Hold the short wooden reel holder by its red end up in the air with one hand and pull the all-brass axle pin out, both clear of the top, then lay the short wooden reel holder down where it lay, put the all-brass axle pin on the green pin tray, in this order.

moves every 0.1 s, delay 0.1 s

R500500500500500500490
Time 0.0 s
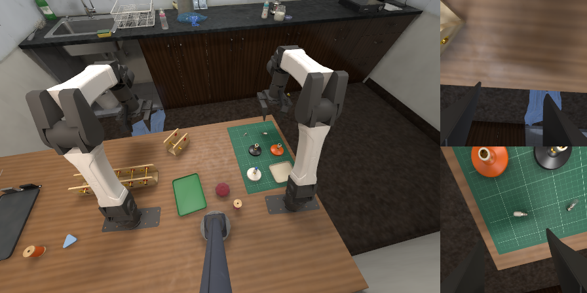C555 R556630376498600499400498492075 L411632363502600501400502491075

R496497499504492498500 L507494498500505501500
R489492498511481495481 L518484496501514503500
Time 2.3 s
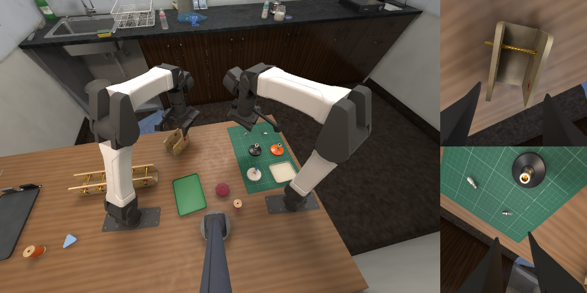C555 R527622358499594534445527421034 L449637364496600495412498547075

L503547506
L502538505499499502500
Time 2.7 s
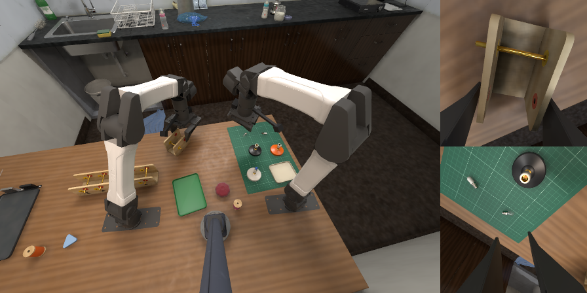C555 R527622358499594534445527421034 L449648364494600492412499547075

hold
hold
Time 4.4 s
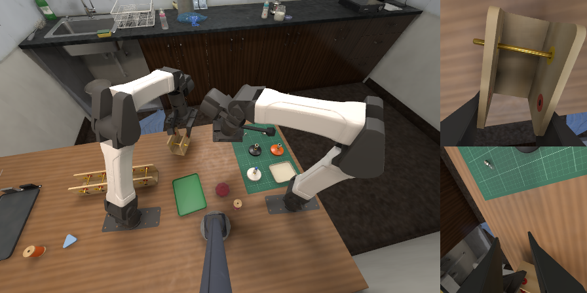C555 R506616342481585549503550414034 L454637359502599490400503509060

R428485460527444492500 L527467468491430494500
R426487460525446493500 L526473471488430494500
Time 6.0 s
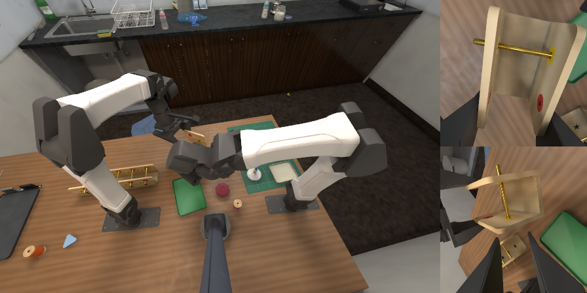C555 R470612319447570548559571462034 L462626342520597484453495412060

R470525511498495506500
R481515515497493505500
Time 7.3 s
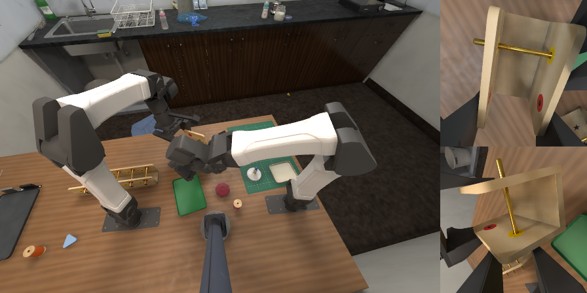C555 R465617326440566545555575463034 L463626343520597484454495412060

hold
R504495503500497503500
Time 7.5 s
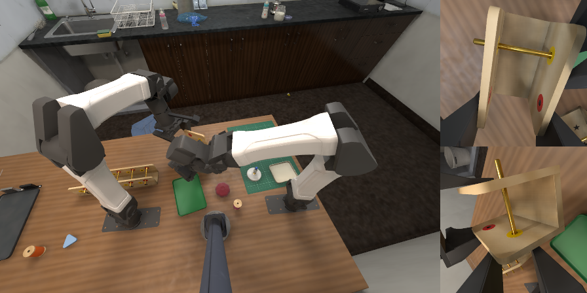C555 R465618326440567544555575463034 L463626343520597484454495412060

hold
R502495503
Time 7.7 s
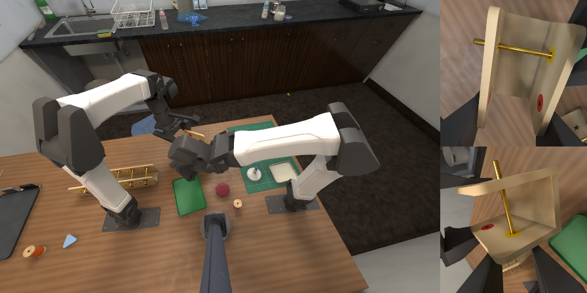C555 R465618326439567543556575463034 L463626343520597484454495412060

R502495503501499502466
hold
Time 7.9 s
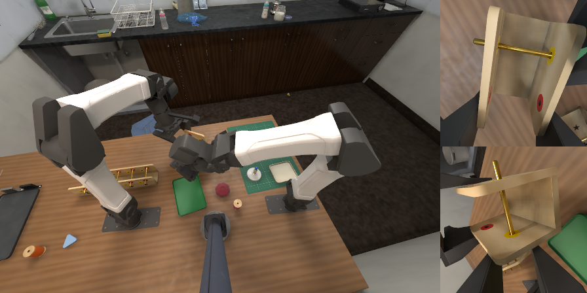C555 R465618326439567542556575464034 L463626343520597484454495412060

hold
R501493504501500503500
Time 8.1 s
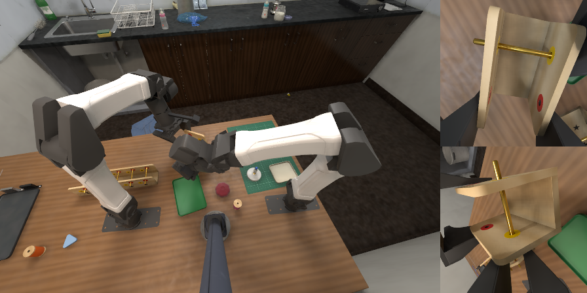C555 R466618326439567542556574464009 L463626343520597484454495411060

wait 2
R499497496500503501500
R496500488500505499500
R491501478500505498500
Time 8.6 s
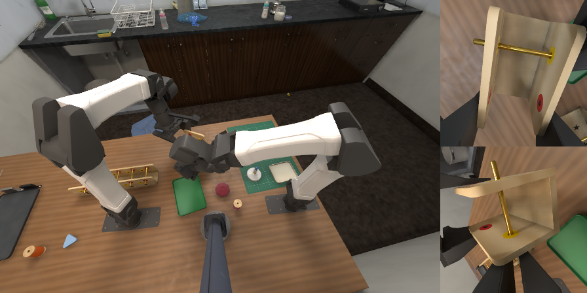C555 R466618326439567542556574464009 L463626343520597484454495411060

R485503470
R480503462500503498500
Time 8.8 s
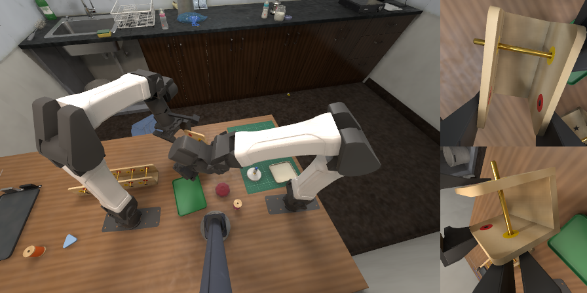C555 R465618324440567544556574463009 L463626342521596483453495412060

R477504456
R474503452
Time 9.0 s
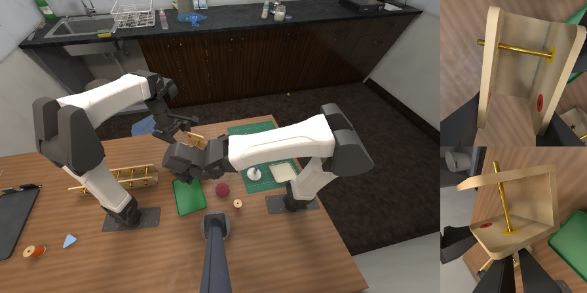C555 R463618321443567547556574462009 L462626340520596481452492413060

R474503451498498501500
R477502458498499501500
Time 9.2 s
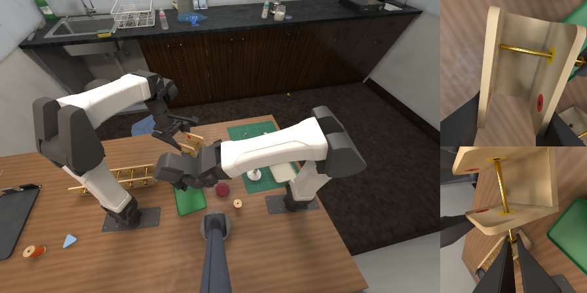C555 R460618315442567546556574463009 L462626340519596481452492413060

R482501470499500500500
R488500481500501500500
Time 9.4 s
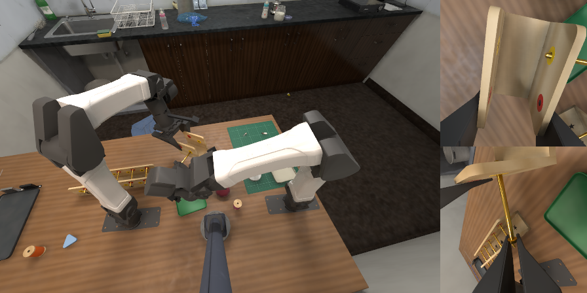C555 R455619307440567544557574463009 L462626341519596481453492412060

R494500490
hold
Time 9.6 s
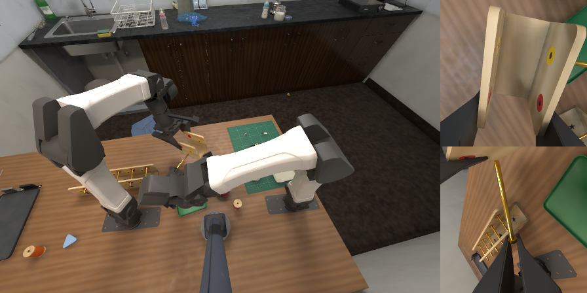C555 R453619303440568542557574463009 L462626341519596482453493412060

hold
R507511493494498489500 L498496503505515498500
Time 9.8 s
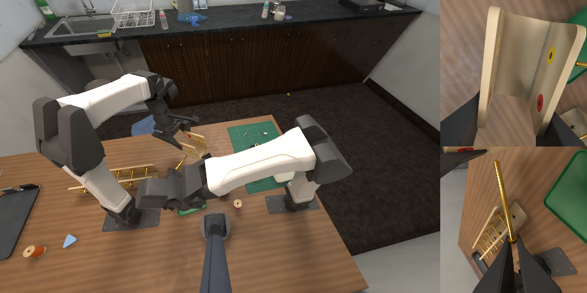C555 R452619303440567542556574463009 L462626341519596482454493412060

R513520487487493480500 L491500504507532501500
R521525478480487468500 L483505509509550502500
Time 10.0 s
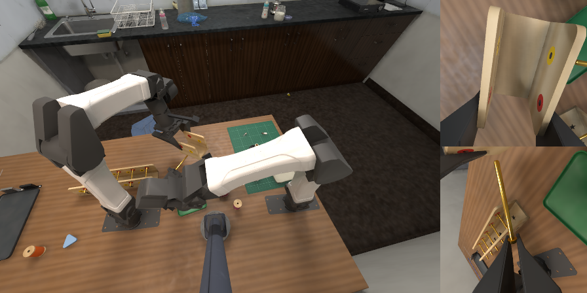C555 R453619303440568542557573463009 L462626341519596482453493412060

R527527472475481460500 L477512516509563504500
R529525470473479458500 L472518520508569505500
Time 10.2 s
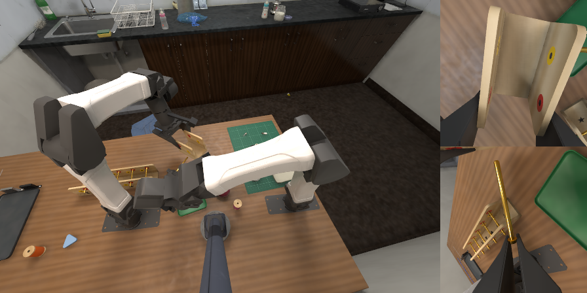C555 R453620300444575535564566461009 L461625342517597484439498421060

R528523471473479459500 L471520521507572505500
R526528473476481463500 L471518525506574504500
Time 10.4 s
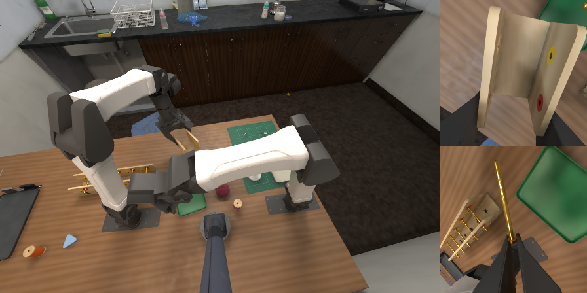C555 R454622297454586522576551460009 L459628346512598485420500440060

R522535478480485468500 L473516529505574504500
R518547484486489476500 L474516534504573504500
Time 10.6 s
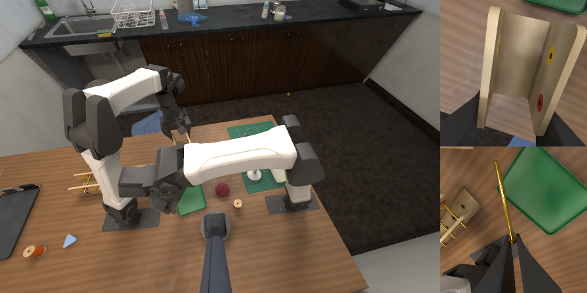C555 R455624294466594508586535462009 L456631350506599486406501467060

R513554489 L476518537503570505500
R508544493494495490500 L481529538503560506500
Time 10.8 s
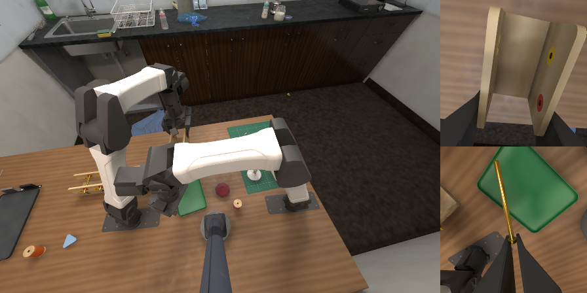C555 R458629291477597499591521465009 L453633355501599489400501498060

R504533496 L487540537504548505500
L492547529
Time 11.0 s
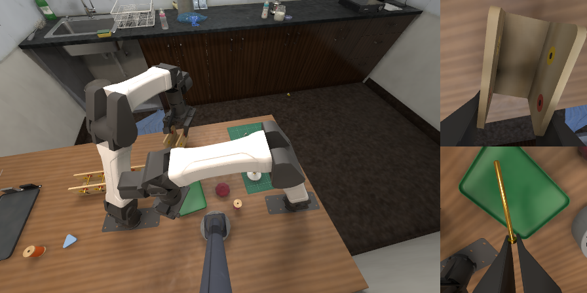C555 R460635290484599496593514467009 L451635360497600491404499526060

L496548521503521503500
L497541512
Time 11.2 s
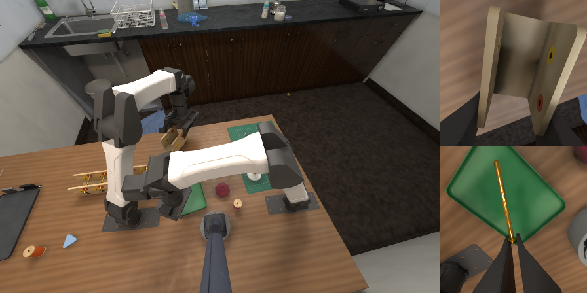C555 R461638289486599495594512467009 L450641363494600493410498543060

L498533505
L498525503500506502500
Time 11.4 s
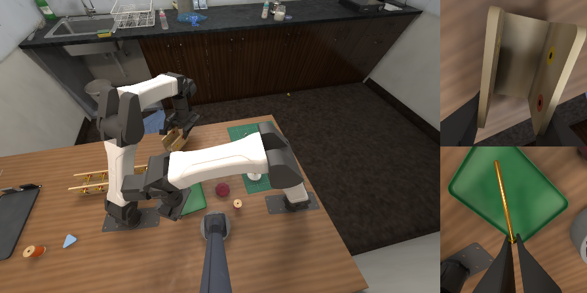C555 R460638289485599494594513468009 L449646365493600494413497549060

L499516502501504502515
L498503502
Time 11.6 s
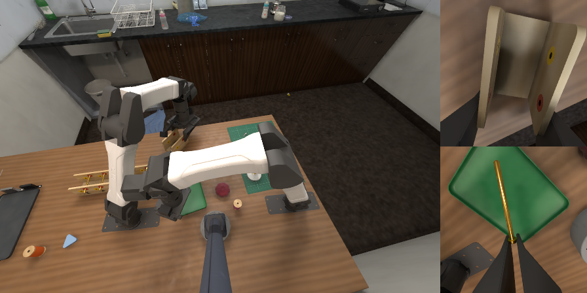C555 R460638289484599494594513468009 L449649365493600494414497550060

L498492501502503502500
L498488501
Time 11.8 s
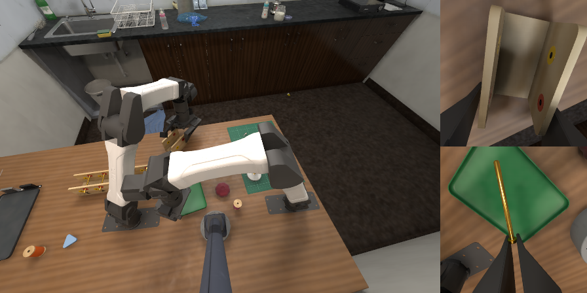C555 R460638289484599494594513468009 L449649365493600494414497551075

hold
hold
L499489502503502501500
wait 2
R493523498501502500500 L504480496501499499500
R489535495503505501500 L506470491500496497500
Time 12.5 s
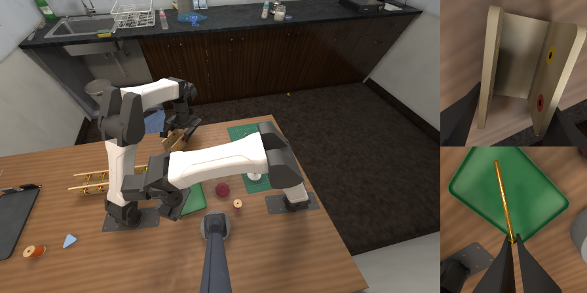C555 R460638289485599494594513468009 L448649365493600494414497551075

R490547493 L503459488500496496500
R495554493503505499500 L499448488500498496500
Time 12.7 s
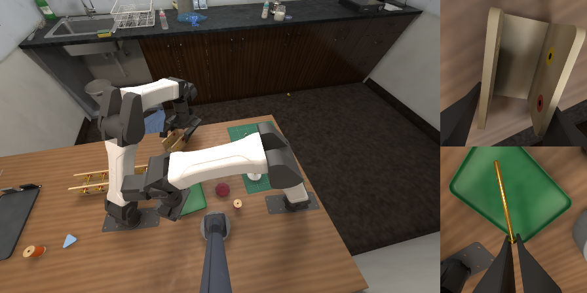C555 R459639289483598494594514467009 L448649365493600493414497551075

R498547494503503498500 L496441490502500496500
R499535496 L493440494505502496500
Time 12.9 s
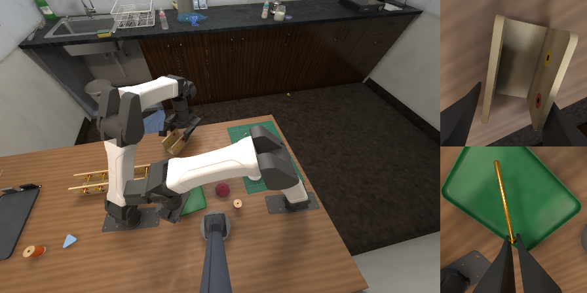C555 R458646288485599496593513465009 L448645364493599492413498550075

R497522498 L481443503511502497500
R497515500502502501510 L468449512516502498500
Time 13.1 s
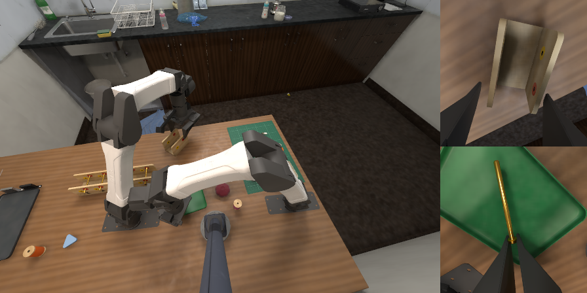C555 R459651287486599496593511465009 L448638364494600494413498549075

R499513500 L466459514516501499500
L472470512
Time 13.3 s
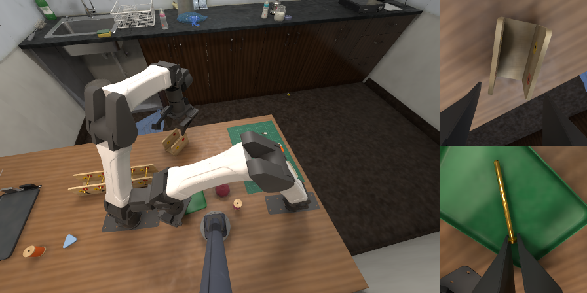C555 R458652287485599496593513465018 L446632364496600499413497550075

hold
hold
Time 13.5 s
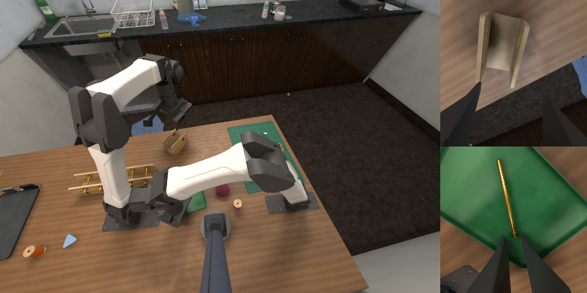C555 R458652287484599497593513465019 L441627366498600506413495548075

hold
R505491498500498497500
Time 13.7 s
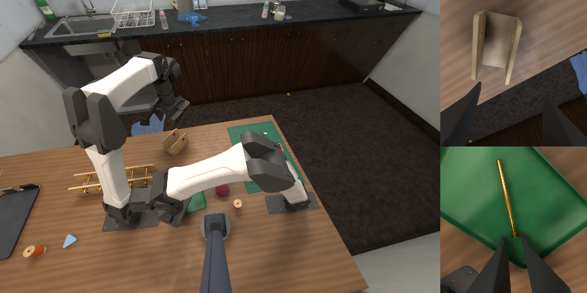C555 R458652287484599497592514464019 L440626366497600507413494549075

R509470497498496496500
R511447498497495496500
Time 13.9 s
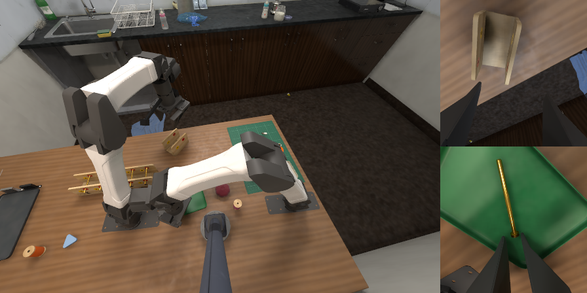C555 R458652287484599497592514464019 L440626367497600507413494549075

R509428499496495498531
R504431499496496500500
